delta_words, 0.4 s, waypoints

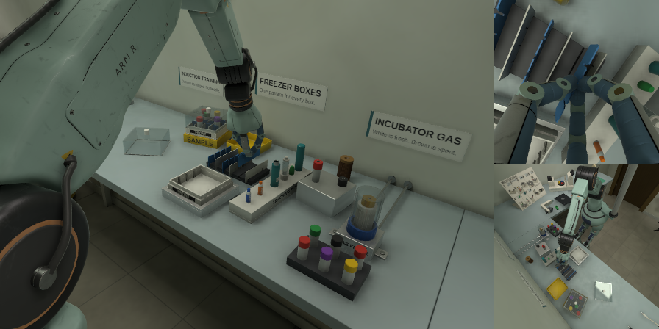R 22 390 811, 18 95 25, 80 0 -60, 0, tips 0 -6 146, 5 4 145, -5 4 145. Base. Camera 469, 2 47 88, 100 -4 0

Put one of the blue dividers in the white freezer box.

R left 28 up 34 near 22 tipnear 4 ccw 25 tipright 1 open 46t500531476i466478463m534479463 B500500500
